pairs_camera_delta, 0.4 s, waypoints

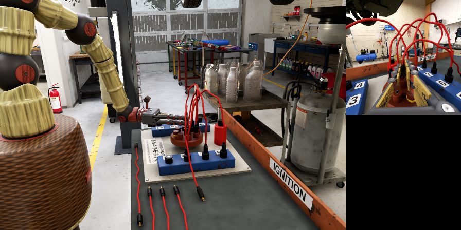R 47 19 1138, 96 9 -26, -27 33 -90, 13. Base. Camera 548, -4 -94 -34

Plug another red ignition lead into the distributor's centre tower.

position x=-1 y=+6 z=+2 rotation rx=-0.1 ry=-0.2 rz=+0.3 grip=-13 | base forward=+0 left=+0 turn_left=+0.0
